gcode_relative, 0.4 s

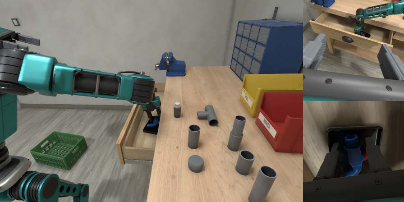R 445 -492 27, 4 -21 -98, -1 -98 21, 43. L 335 -10 452, 31 -88 -37, -95 -28 -12, 94. Camera -265 -601 536, 86 15 -48, 14 -99 -6

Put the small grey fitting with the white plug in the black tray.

T1 G91 G1 X0.6 Y14.3 Z46.0
